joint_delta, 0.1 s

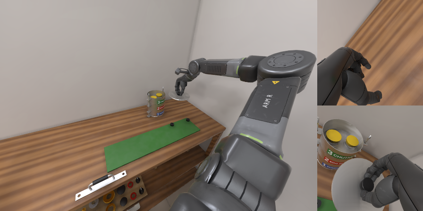R joints 15 121 -29 84 114 -44 14, 388 -666 243, -1 0 -100, 87 -49 0, 24, tips 15 25 125, 24 64 126, 6 65 125, -11 42 56, -22 42 51. L joints 85 34 -77 55 95 -58 -25, 671 226 98, 0 0 -100, -76 65 0, 35, tips 15 -12 124, 15 -81 125, 6 -43 74, -10 -40 66, -21 -39 60. Torso joints 263. Base. Head -49 31. Camera 84 -71 553, 53 -65 -55, -76 -65 5

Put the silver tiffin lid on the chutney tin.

R363496630460490500539485t501512498i499492498m501497499r500500500l501499501 L499500500499501500499501t500500500i500500500m500500499r500500500l500500500 B500500500 E501500
